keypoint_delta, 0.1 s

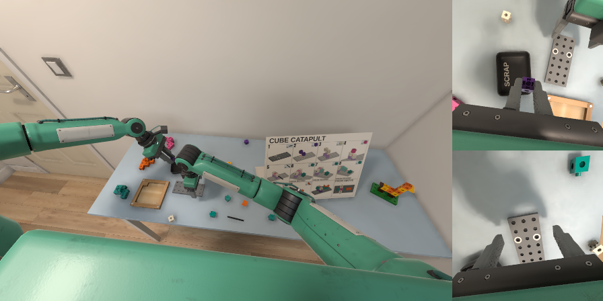R -128 653 339, -1 100 0, -15 0 -99, 84. L -250 593 444, 45 89 -3, -7 1 -100, 19. Base. Head 6 50. Camera 1486, 0 77 64, 100 0 0

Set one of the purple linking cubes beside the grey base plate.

R500523506500501498500499498 L500500500502500519499500481 B500500500
